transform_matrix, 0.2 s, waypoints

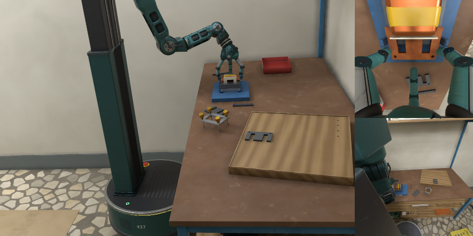R 467 142 67, 0 0 -100, -89 46 0, 74, tips 0 -61 152, 53 30 152, -13 7 144. Base. Camera 622 -1857 774, -20 88 -42, 98 18 -10
matrix: -0.460 -0.888 0.001 0.467 -0.888 0.460 0.000 0.142 0.000 -0.001 -1.000 0.067; gripper: 0.074; thumb: 0.000 -0.061 0.152; index: 0.053 0.030 0.152; middle: -0.013 0.007 0.144
base: 0.000 0.000 0.000

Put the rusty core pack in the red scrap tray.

matrix: -0.459 -0.888 0.001 0.466 -0.888 0.459 -0.001 0.151 0.000 -0.001 -1.000 0.068; gripper: 0.020; thumb: 0.000 -0.029 0.148; index: 0.012 0.006 0.142; middle: -0.015 0.009 0.146
